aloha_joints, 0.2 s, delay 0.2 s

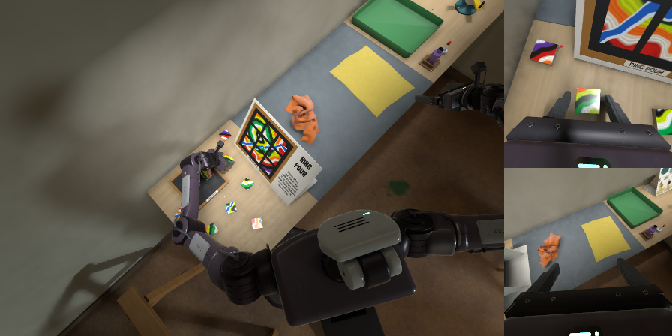R joints 46 113 -39 102 -51 19 -86, 486 -546 441, 68 6 -73, 11 -99 2, 110. L joints 40 35 -46 57 -55 -11 -152, 599 222 24, 29 -41 -87, -82 -58 0, 64. Torso joints 880. Base. Camera 107 155 1251, 32 -3 -95, -24 -97 -5
[0.690, 0.617, -0.803, 1.001, -0.967, -0.191, -2.646, 0.58, 0.806, 1.965, -0.683, 1.781, -0.882, 0.329, -1.508, 1.00, 0.880, 0.000, 0.000, 0.000]

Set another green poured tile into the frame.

[0.690, 0.609, -0.809, 0.987, -0.958, -0.188, -2.653, 0.38, 0.806, 1.965, -0.683, 1.781, -0.882, 0.329, -1.508, 1.00, 0.880, 0.000, 0.000, 0.000]
